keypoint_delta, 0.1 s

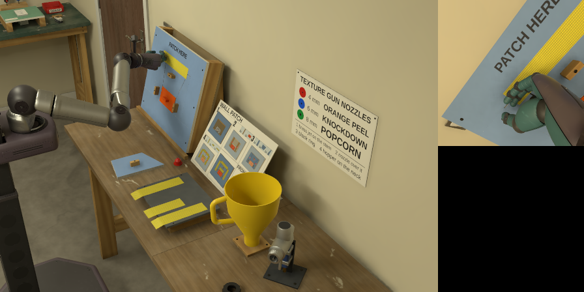R -280 990 2394, 7 15 99, 97 21 -11, 15, tips 15 32 125, 23 61 125, 7 64 126, -10 41 66, -21 39 60. Base. Camera 1334, 0 53 85, 100 -1 0

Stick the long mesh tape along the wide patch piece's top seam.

R494499502495498501504500501t500500500i500500500m500502501r500500499l500500500 B500500500
